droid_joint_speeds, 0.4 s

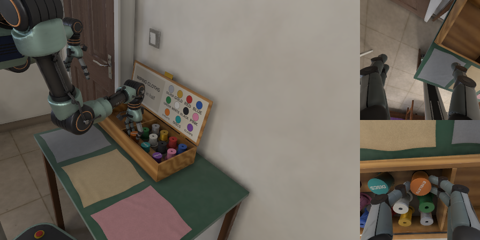R joints 9 0 85 -1 -91 -68, 478 -242 92, 5 -2 -100, 37 93 0, 34, tips 0 -26 145, 12 25 147, -12 26 147. L joints 30 -7 84 -7 -114 91, 559 189 258, 0 0 -100, 0 -100 0, 126, tips 0 75 145, 12 -74 147, -12 -74 147. Torso joints 880. Base. Camera -299 -774 736, 80 32 -50, 44 -89 13

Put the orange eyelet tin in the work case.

[0.00, 0.00, -0.06, 0.00, 0.05, 0.00, 0.84, 0.000, 0.000, 0.000, 0.000, 0.000, 0.000, 0.000, 0.000, 0.000, 0.00, 0.00, 0.00, 0.00, 0.00, 0.00, 0.00, 0.000, 0.000, 0.000, 0.000, 0.000, 0.000, 0.000, 0.000, 0.000, 0.000, 0.000, 0.000, 0.000]
